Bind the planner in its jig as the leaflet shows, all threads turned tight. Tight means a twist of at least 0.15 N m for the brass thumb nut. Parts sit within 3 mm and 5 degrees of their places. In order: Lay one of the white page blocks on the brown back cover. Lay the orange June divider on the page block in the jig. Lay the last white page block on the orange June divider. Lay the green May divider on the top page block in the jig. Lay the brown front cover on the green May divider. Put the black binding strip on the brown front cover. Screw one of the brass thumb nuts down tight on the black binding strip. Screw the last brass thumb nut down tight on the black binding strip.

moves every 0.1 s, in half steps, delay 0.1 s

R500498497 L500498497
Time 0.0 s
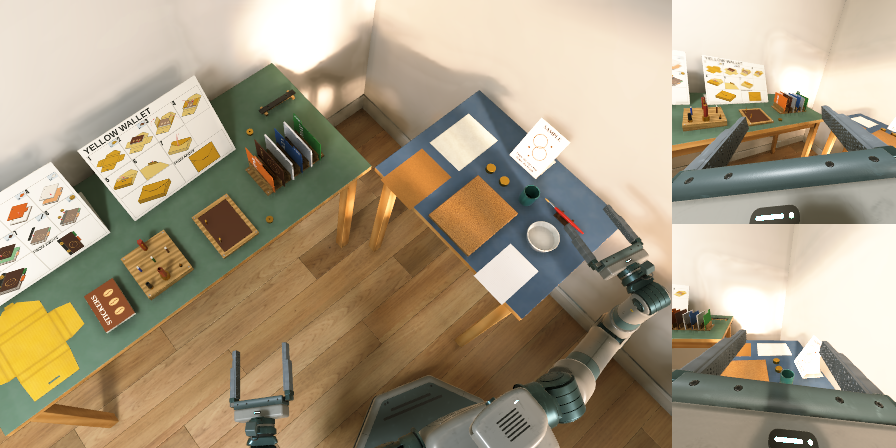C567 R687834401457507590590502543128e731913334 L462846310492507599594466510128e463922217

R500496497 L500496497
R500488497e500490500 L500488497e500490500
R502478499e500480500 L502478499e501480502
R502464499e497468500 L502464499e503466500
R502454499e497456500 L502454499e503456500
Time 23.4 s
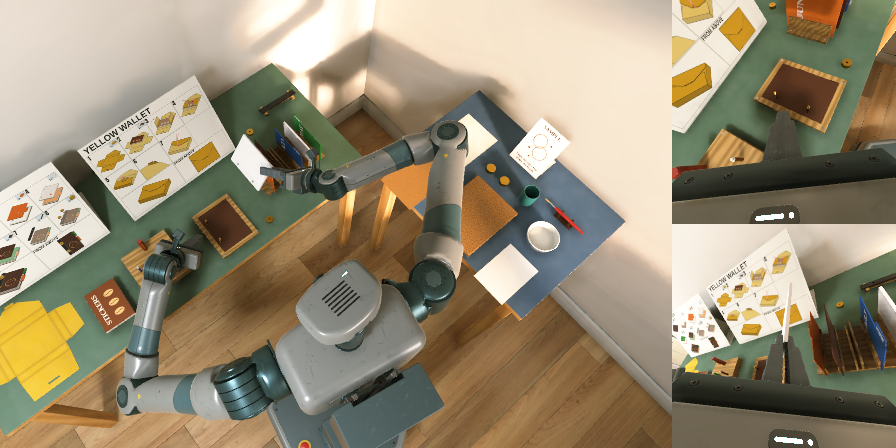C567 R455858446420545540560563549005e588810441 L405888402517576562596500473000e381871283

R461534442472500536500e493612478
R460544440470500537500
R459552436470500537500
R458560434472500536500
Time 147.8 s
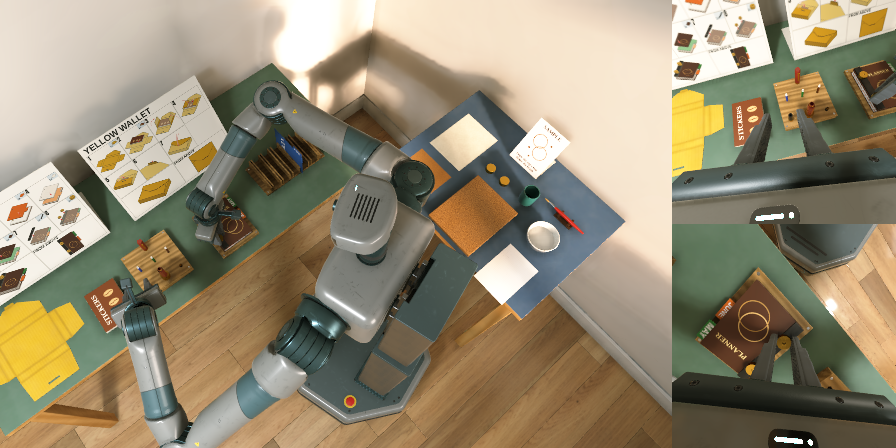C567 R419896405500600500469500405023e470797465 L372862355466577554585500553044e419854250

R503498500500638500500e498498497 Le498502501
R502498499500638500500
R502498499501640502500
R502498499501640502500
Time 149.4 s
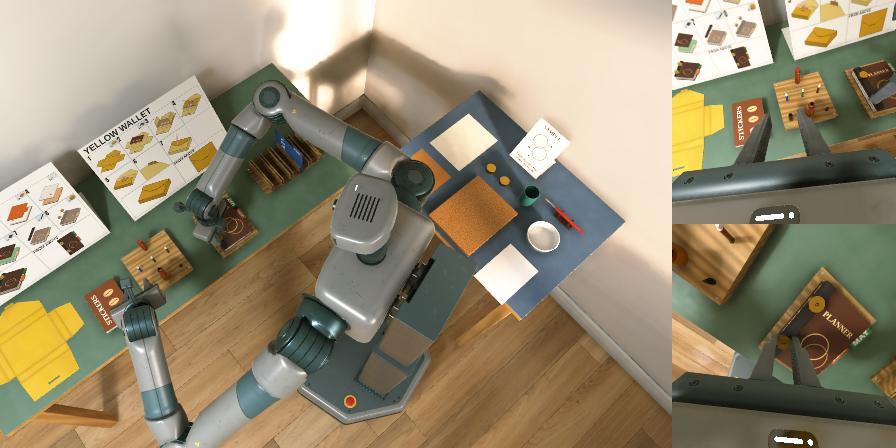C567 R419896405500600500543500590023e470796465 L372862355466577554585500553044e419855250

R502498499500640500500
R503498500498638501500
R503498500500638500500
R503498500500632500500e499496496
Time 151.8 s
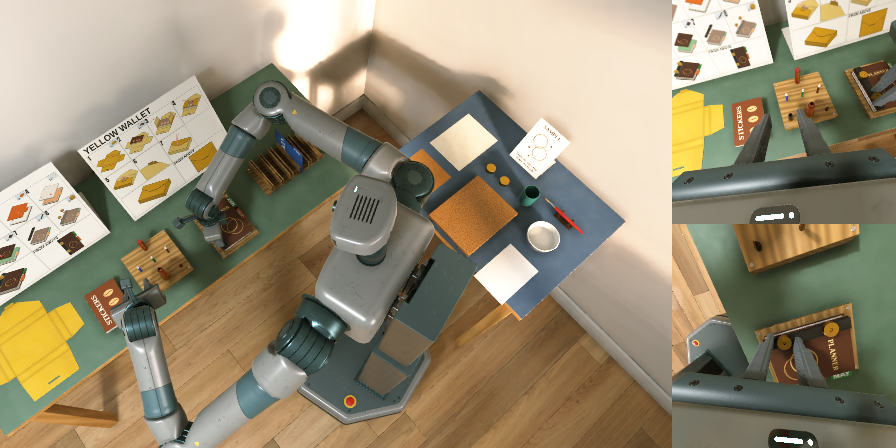C567 R419896405500600500465500594034e470797465 L372862355466577554585500553044e418855250

R503498500500360500500
R503498500500362500500
R503498500500362500500
R501498502500362500500e499504498
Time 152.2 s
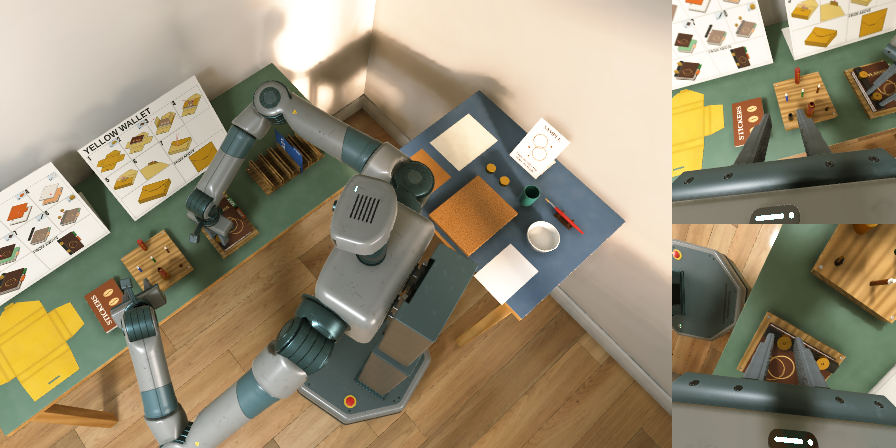C567 R419896404500600500407500538034e470797465 L372862355466577554585500553044e418855250

R503498500500362500500
R503498500500362500500
R503498500500360500500
R503498500500360500500e498502497
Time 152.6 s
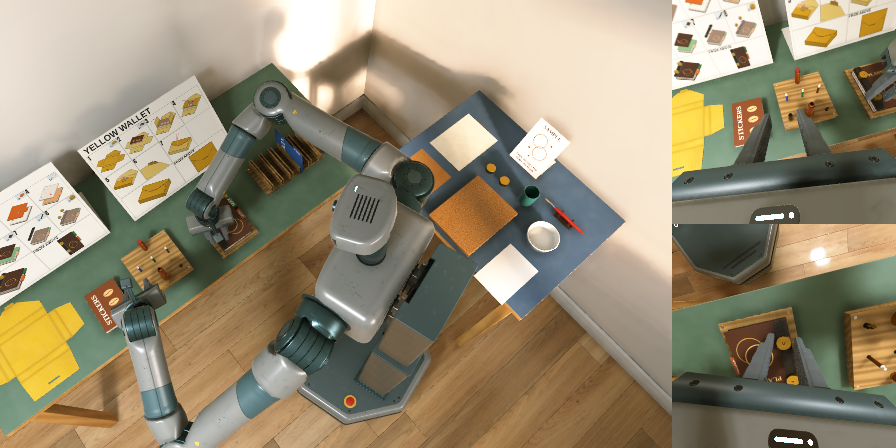C567 R419896405500600500409500459034e470797465 L372862355466577554585500553044e418855250

R501498502500360500500
R503498500500362500500
R503498500500362500500
R503498500500362500500
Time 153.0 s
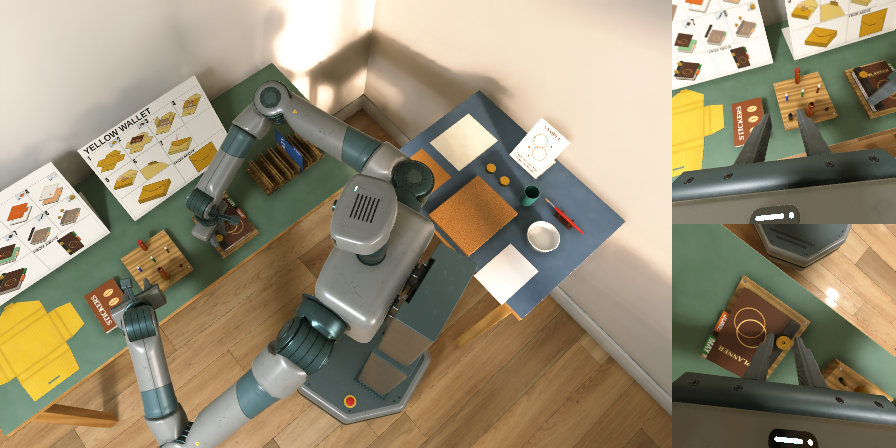C567 R419896405500600500469500405034e470797465 L372862355466577554585500553044e418855250

R503498500500362500500e498500497
R503498500500368500500
R503498500501406502500
R503498500501450502500
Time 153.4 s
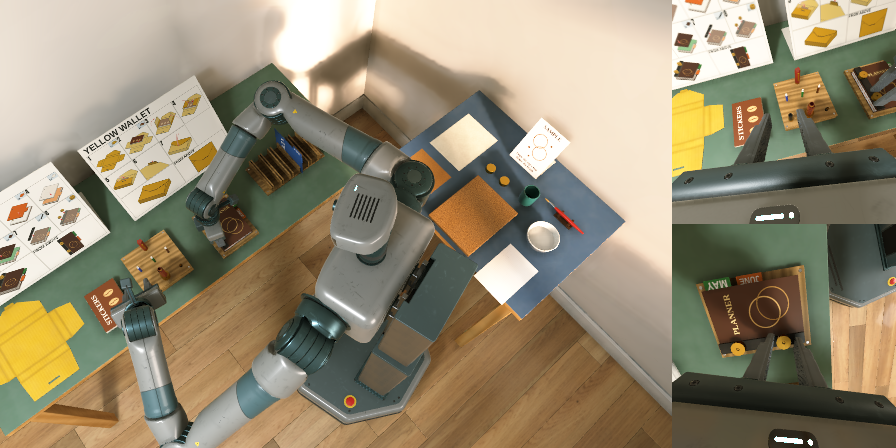C567 R419896405500600500547500412034e470798465 L372862355466577554585500553044e419855250

hold
hold
hold
hold
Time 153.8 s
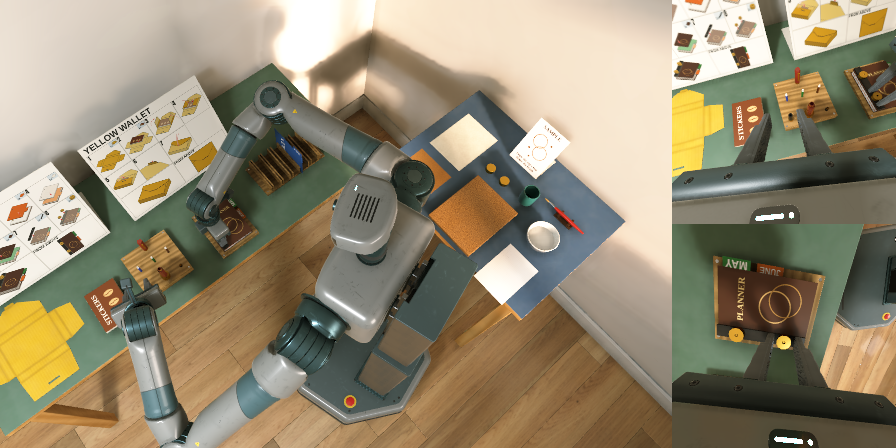C567 R419896405500600500565500424034e470797465 L372862355466577554585500553044e419855250

hold
R503498500500500500466
hold
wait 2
R503498500500524500500
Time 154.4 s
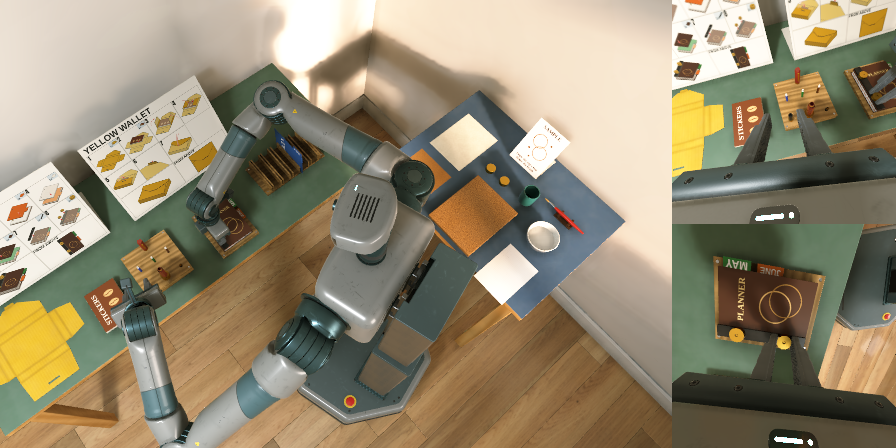C567 R419896405500600500565501424023e470797465 L372862355466577554585500553044e419855250

R503498500500568500500
R503498500500608500500
R503498500498630501500
R503498500498636501500e499502498
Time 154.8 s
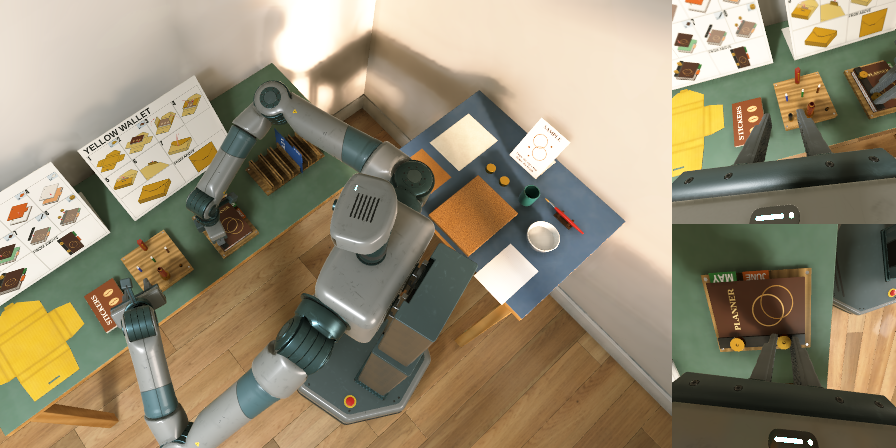C567 R419896405500600500539500408023e470798465 L372862355466577554585500553044e419855250

R503498500498638501500
R503498500500640500500
R503498500498640501500
R502498499498640501500e499504498
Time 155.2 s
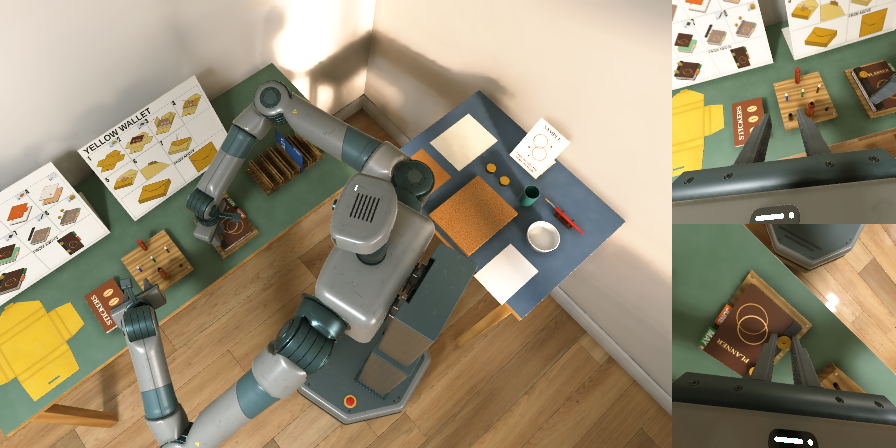C567 R419896405500600500470500405024e470798465 L372862355466577554585500553044e419854250

R502498499498638501500
R502498499498638501500
R502498499498638501500e499502498
R502498499498638501500
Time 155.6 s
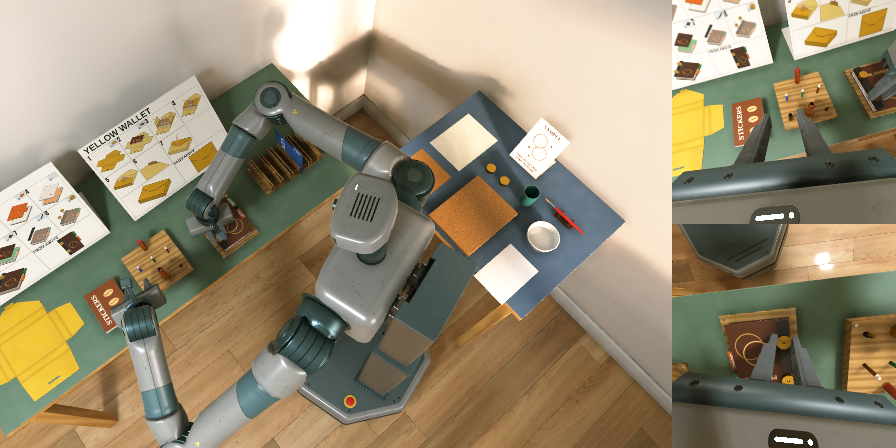C567 R419896405500600500406500467024e470798465 L372862355466577554585500553044e419854250

R502498499498638501500
R502498499498640501500
R502498499500640503500e499500498 Le498502501
R502498499501640502500
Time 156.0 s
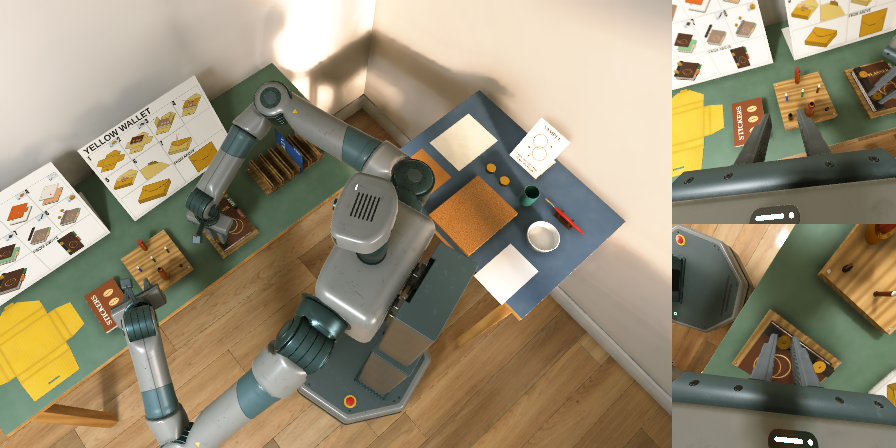C567 R419896405500600500411500546024e470798466 L372862355466577554585500553044e419854250

R502498499500638500500
R502498499500638500500
R502498499500638503500e500500497
R502498499500638503500
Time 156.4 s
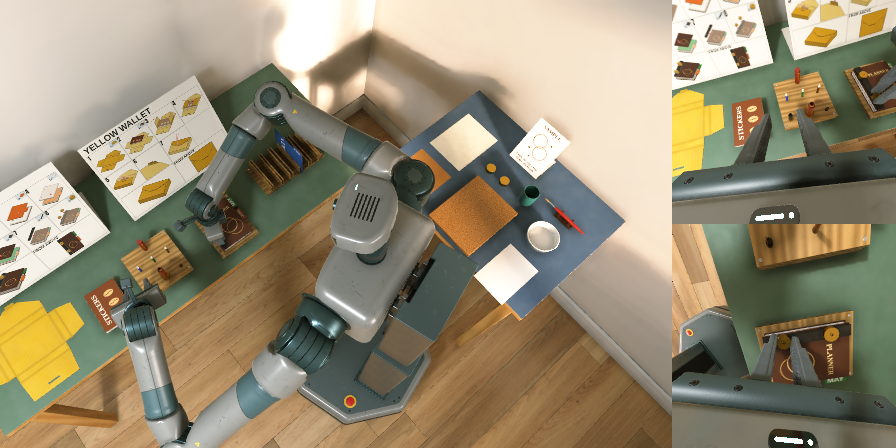C567 R419896405500600500473500596023e470798465 L372862355466577554585500553044e419854250

R503498500500638503500
R503498500498640501500
R503498500498640501500e499502498
R502498499498640501500
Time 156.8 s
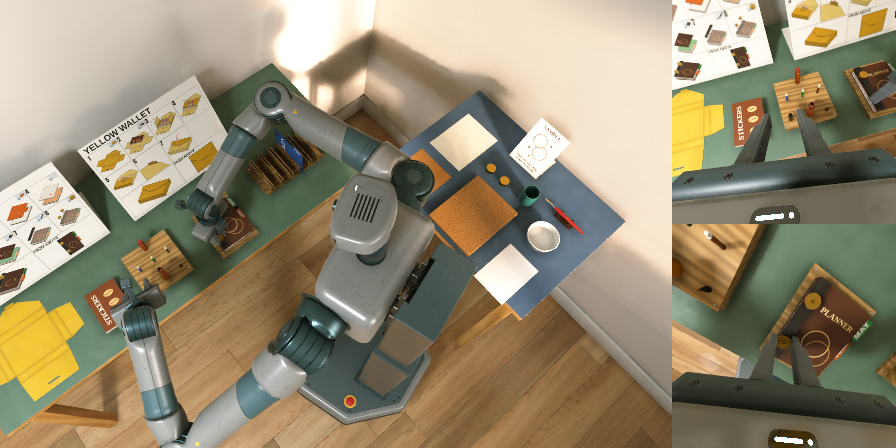C567 R419896405500600500552500586023e470798466 L372862355466577554585500553044e419854250

R502500499500638500500
R502500499500638500500
R503498500498638501500e499500498
R503498500498614501500
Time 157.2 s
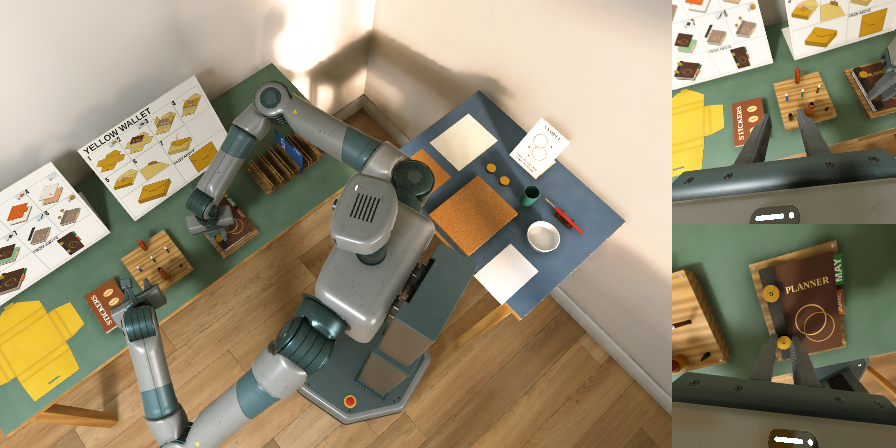C567 R419896405500600500598500520023e470798465 L372862355466577554585500553044e419854250

R503498500500572500500
R503498500500532500511
hold
hold
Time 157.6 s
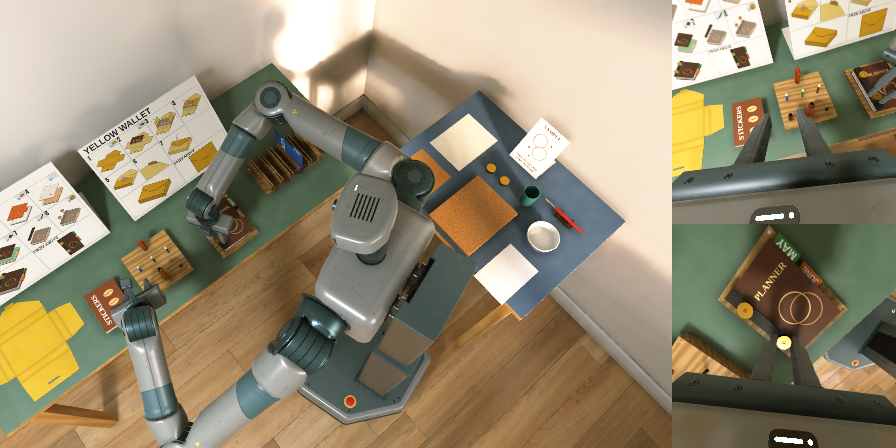C567 R419896405500600500595500470025e470798465 L372862355466577554585500553044e419854250

hold
R503500500500474500500
R503500500500430500500
R503498500500390500500
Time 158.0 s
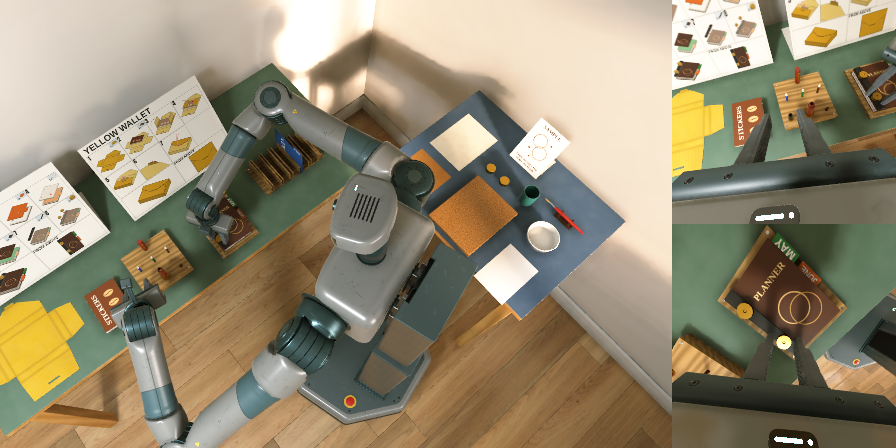C567 R419896405500600500596500471034e470798465 L372862355466577554585500553044e419854250

R503498500500370500500
R503498500500364500500
R503498500500362500500e498500497
R503498500500362500500
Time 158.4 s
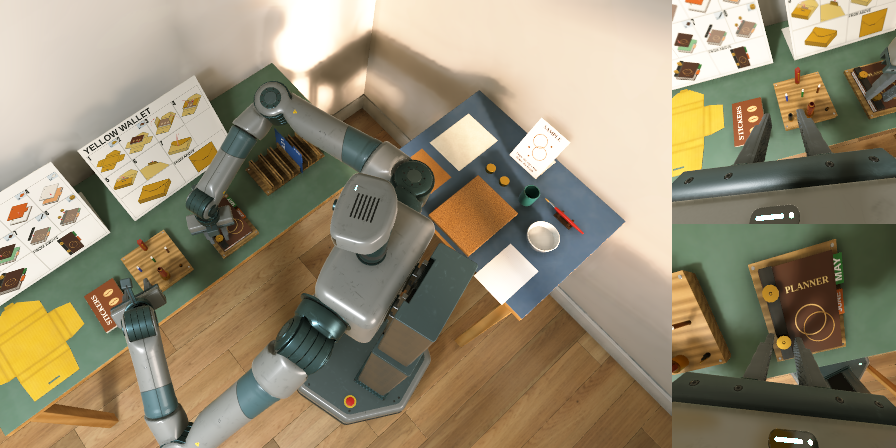C567 R419897405500600500592500539034e470798466 L372862355466577554585500553044e419854250

R503498500500362500500
R502498499500360500500
R502498499498360501500
R501498502498360501500e500496497
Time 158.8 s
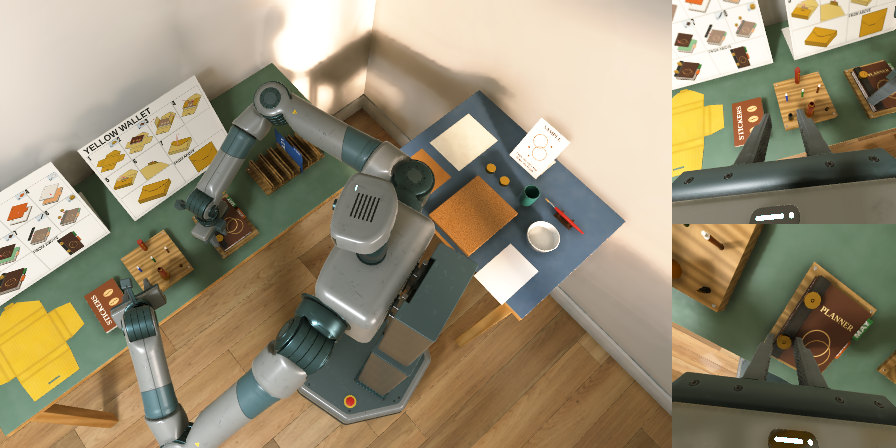C567 R419897405500600500544500590034e470798465 L372862355466577554585500553044e419854250

R501498502500362500500
R501498502500362500500
R504498499500362500500
R503498500500362500500
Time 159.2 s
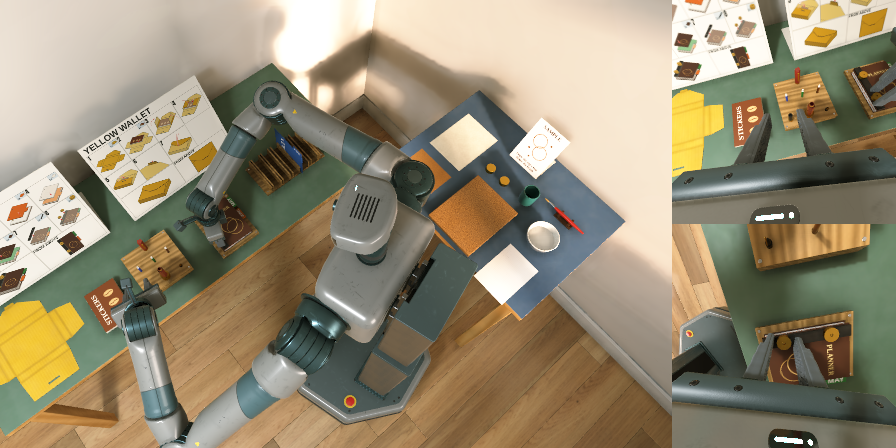C567 R419897405500600500455500589034e470798465 L372862355466577554585500553044e419855250

R503498500500360500500
R503498500500360500500
R503498500500360500500e499502498
R503498500500362500500
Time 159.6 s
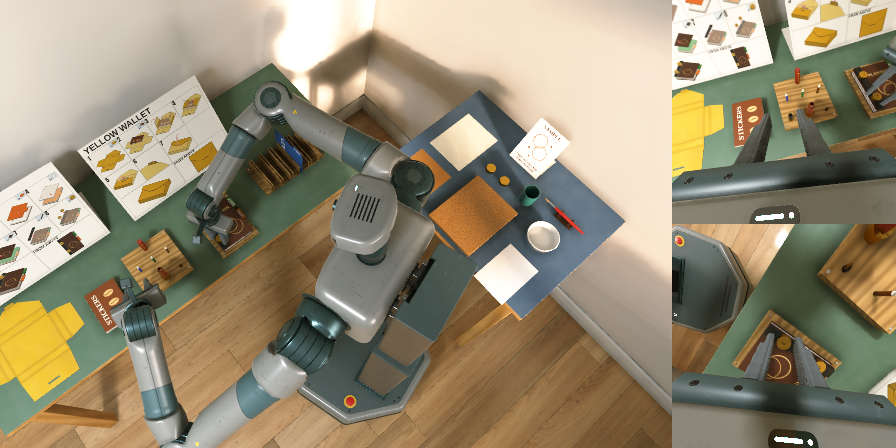C567 R419897405500600500404500528034e470798465 L372862355466577554585500553044e419854250

R503498500500362500500
R503498500500362500500
R503498500500362500500e498498497
R503498500500360500500
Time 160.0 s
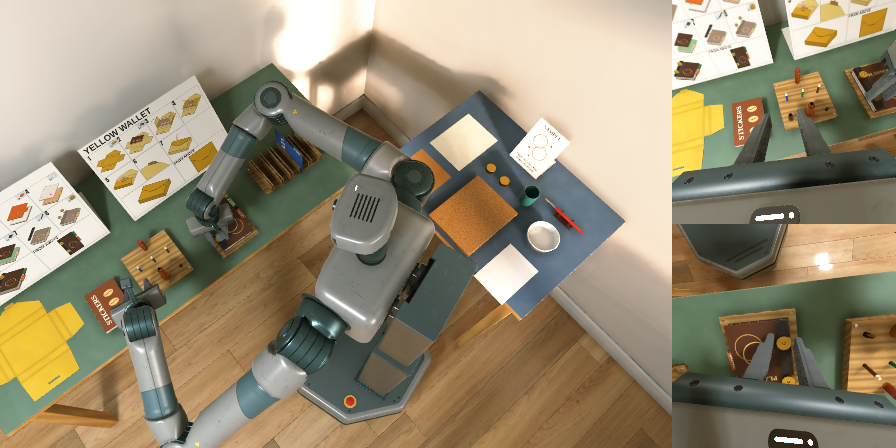C567 R419897405500600500414500449034e470798466 L372862355466577554585500553044e419854250

R503498500500360500500
R503498500500360500500
R501498502500362500500
R501498502501362502500
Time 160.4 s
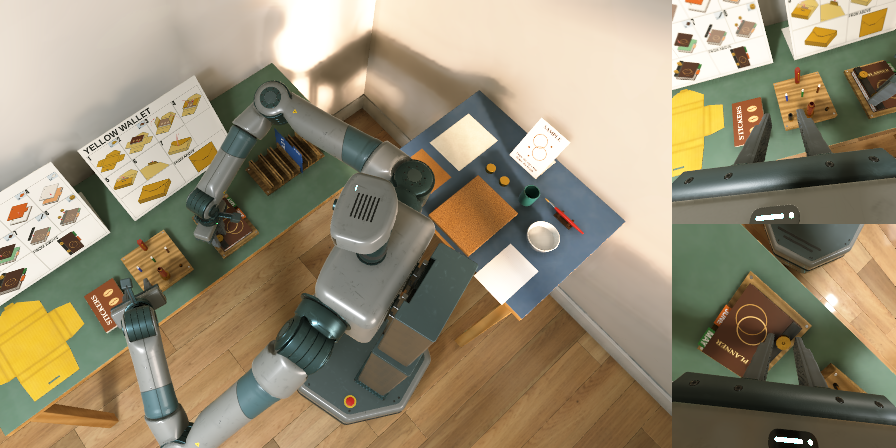C567 R419897405500600500479500402034e470798466 L372862355466577554585500553044e419854250

R503498500501362502500
R503498500501386502500e496496495 Le498502501
R503498500500428500500
hold
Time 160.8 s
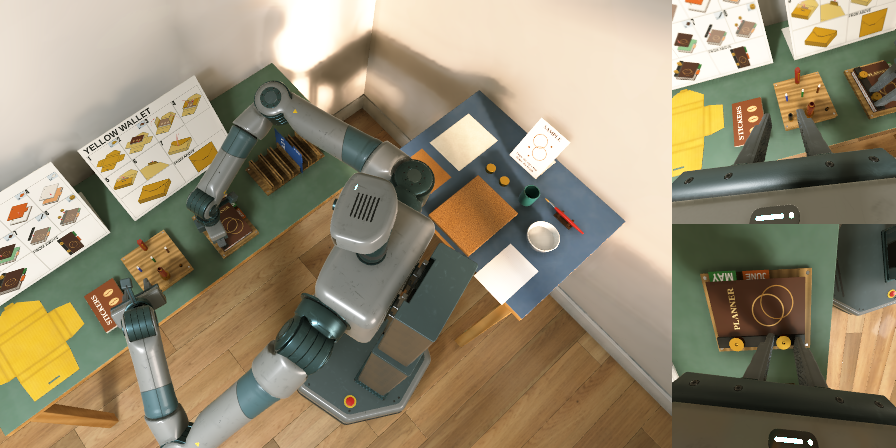C567 R419897405499600500555500416034e470798466 L372862355466577554585500553044e419854250

hold
hold
hold
hold
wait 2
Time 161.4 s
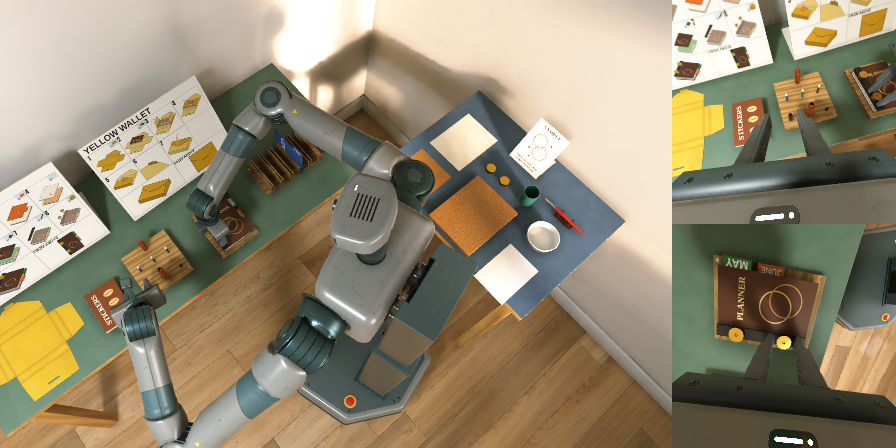C567 R419897405500600500566500425034e470798466 L372862355466577554585500553044e419854250

hold
hold
R504498502500500500466
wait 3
R503498500500524500500
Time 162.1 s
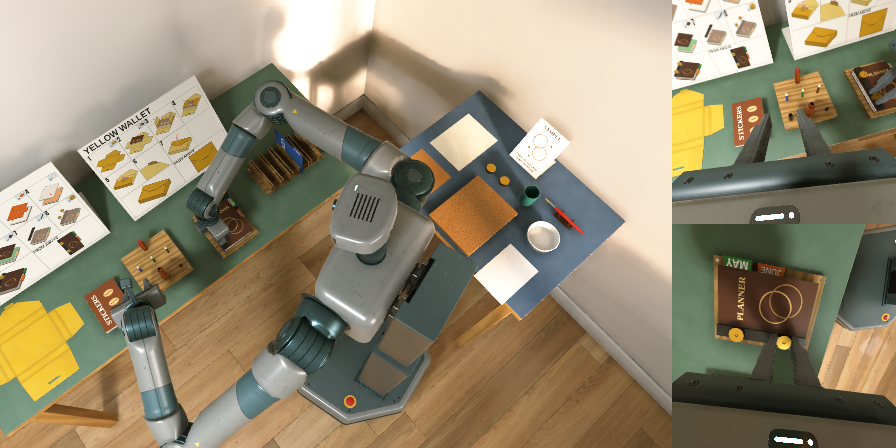C567 R419897405500600500566500425024e470798466 L372862355466577554585500553044e419854250

R503498500500568500500
R503498500500608500500
R503498500500632500500
R503498500500638500500
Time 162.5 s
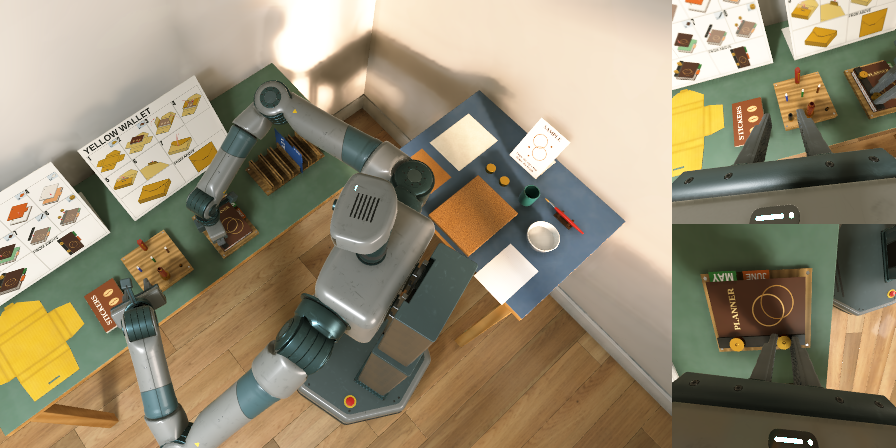C567 R419897405500600500539500408024e470798466 L372862355466577554585500553044e419854250

R503498500500640500500e500500497
R504498499500638500500
R504498499500638500500
R504498499500638500500
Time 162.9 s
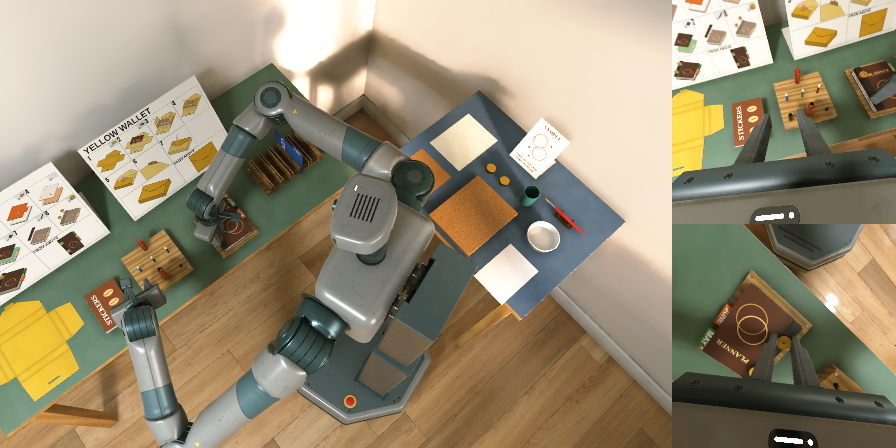C567 R419897405500600500460500408024e470798466 L372862355466577554585500553044e419854250

R504498499500640500500e498502497
R504498499498640501500
R504498499498640501500
R503498500498640501500e499504498
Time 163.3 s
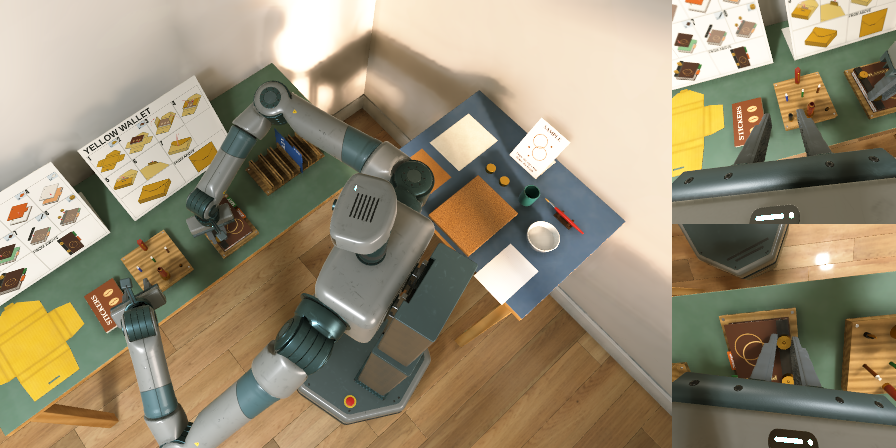C567 R419897405500600500406500467024e470798466 L372862355466577554585500553044e419854250

R503498500500638500500
R503498500500638500500
R503498500500638500500
R503498500498640501500e497502500
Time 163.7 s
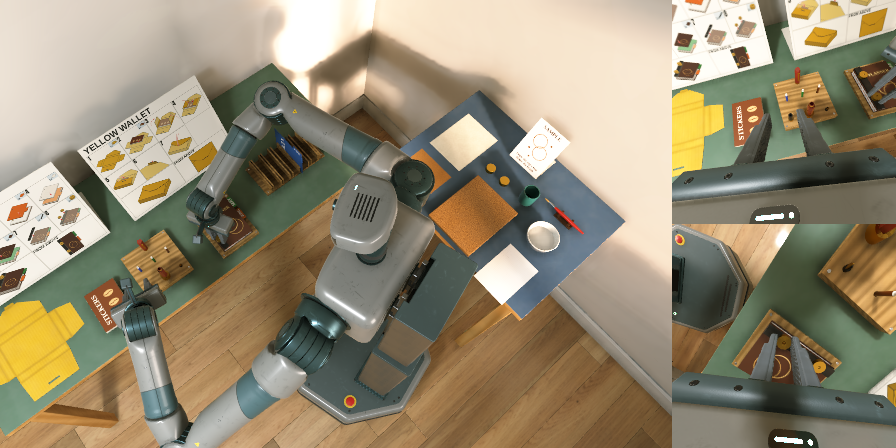C567 R419897405500600500411500546024e470798466 L372862355466577554585500553044e419854250

R503498500498640501500
R503498500498640501500
R503498500500640500500
R503498500500640500500e498500497
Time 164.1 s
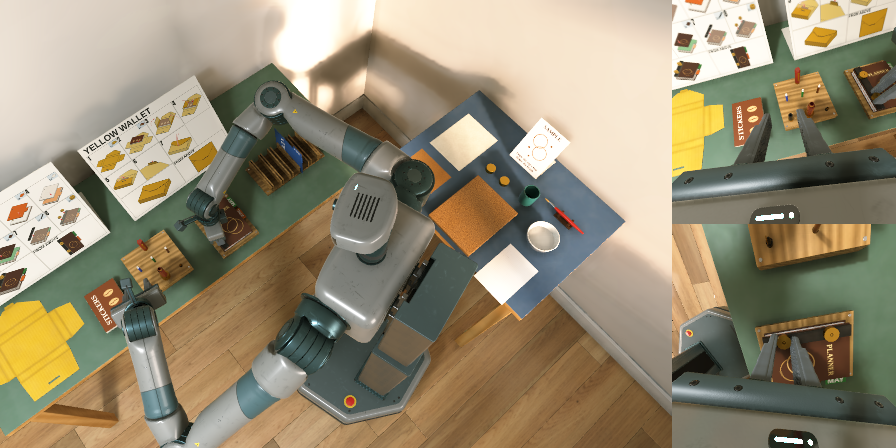C567 R419897405500600500473500596023e470798466 L372862355466577554585500553044e419854249

R503498500500640500500
R503498500500640500500
R503498500500640500500
R503498500500640500500e499502498
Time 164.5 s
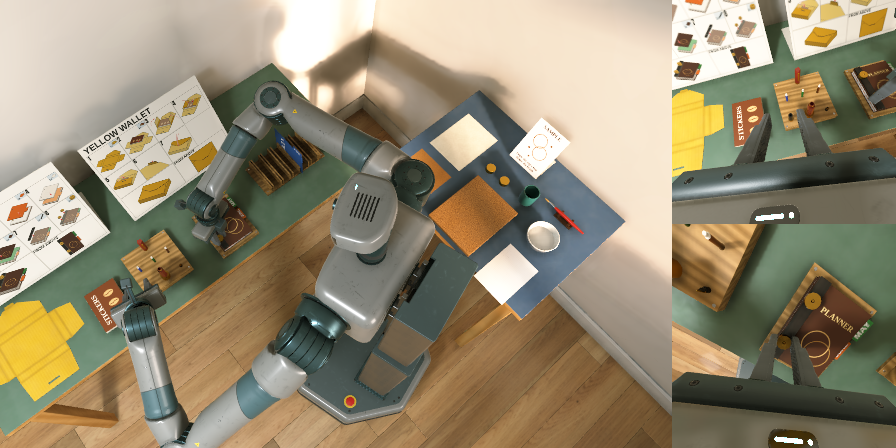C567 R419897405500600500552500585023e470798466 L372862355466577554585500553044e419854249

R503498500500640500500
R503498500500624500500
R504498499500594500500
R504498499500568500500
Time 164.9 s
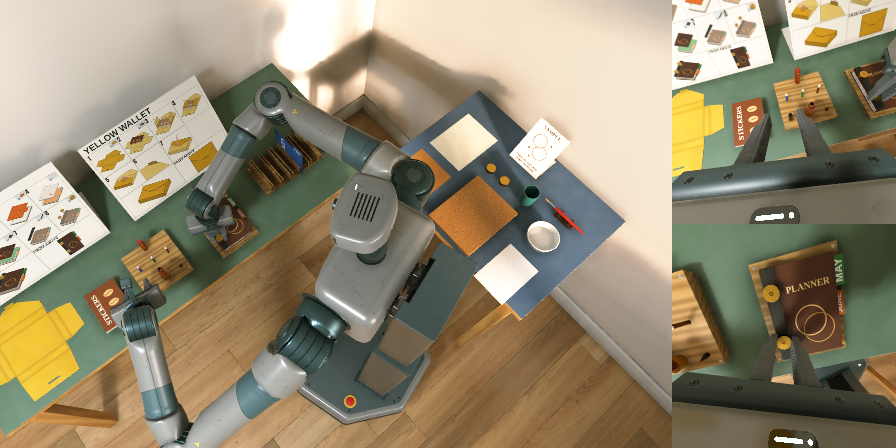C567 R419897405500600500598500522024e470798466 L372862355466577554585500553044e419854249

R503498500500498500500
hold
hold
hold
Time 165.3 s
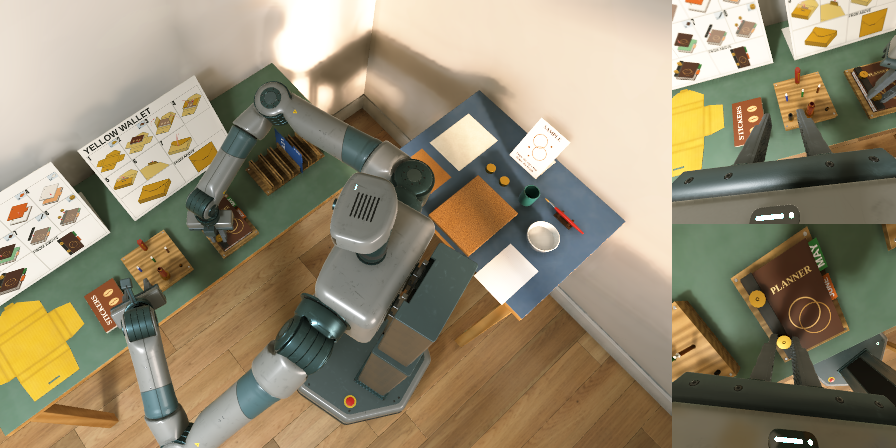C567 R419897405500600500600500506024e470799466 L372862355466577554585500553044e419854249

hold
R503498500500498500514
hold
hold
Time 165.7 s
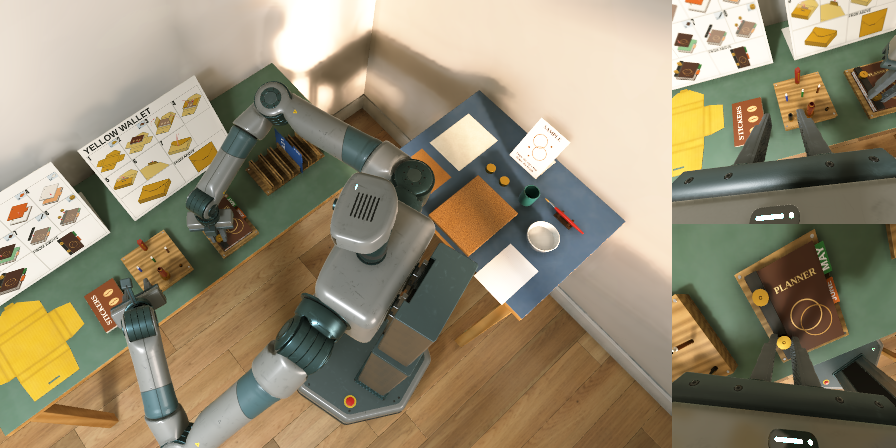C567 R419897405500600500600500510025e470799466 L372862355466577554585500553044e419854249

hold
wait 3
R501484502500498500500
R500464503500494500500
R493460510500476500500
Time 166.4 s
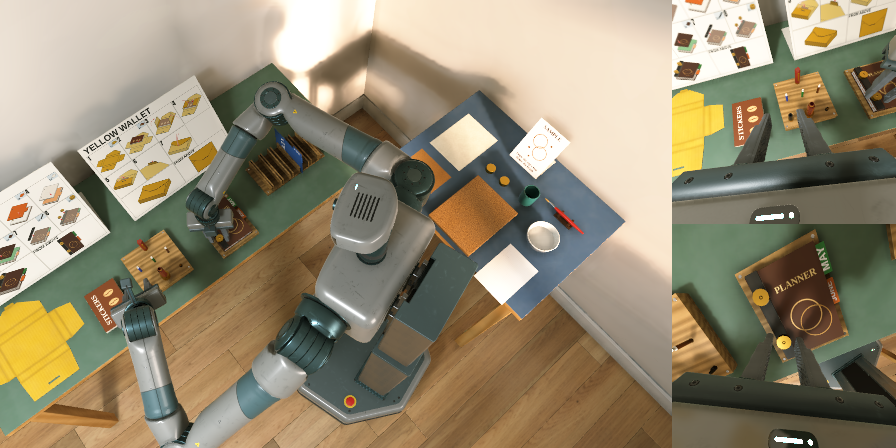C567 R419897405500600500599500510038e470799466 L372862355466577554585500553044e419854249

R487472520500456500500
R478490531500430500500
R470496537498410501500
R465498544498396501500
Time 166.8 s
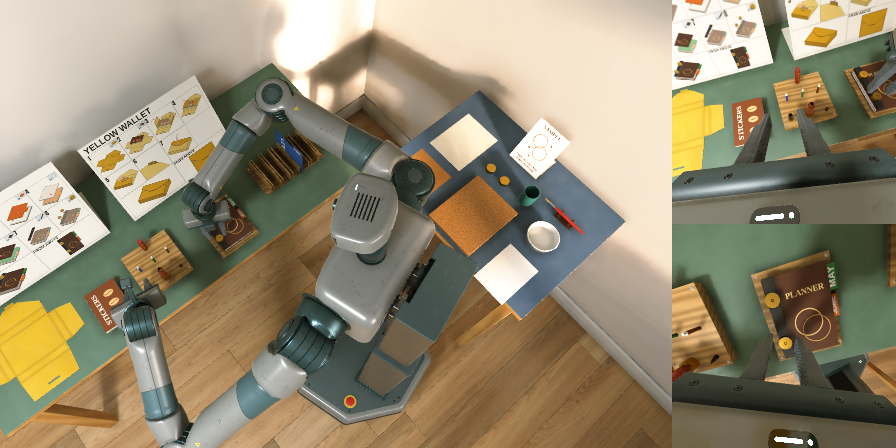C567 R418891407501600500596499527038e471796467 L372862354466577554585500553044e419854249

R464498545500388500500e501508502
R466498545501394502500e500504500
R470498540501404502500
R477498532501422502500
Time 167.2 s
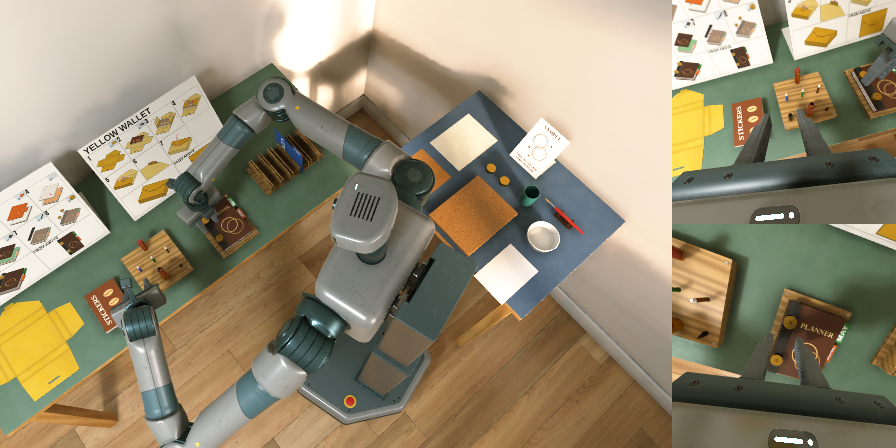C567 R411891414500600500564500577038e472797468 L372862355466577554585500553044e419854249

R481502524500438500500
R489514516500460500500
R494532509
R500532503
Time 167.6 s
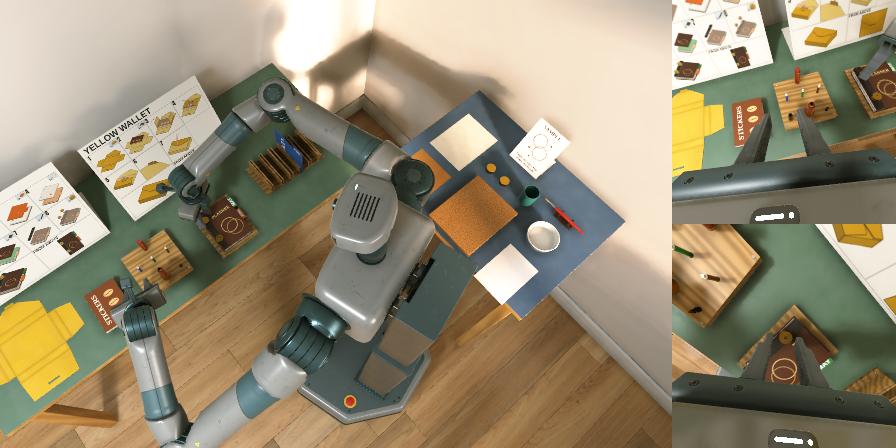C567 R407892420500600500522500598038e472799468 L372862355466577554585500553044e419854249

hold
R503506500
hold
hold
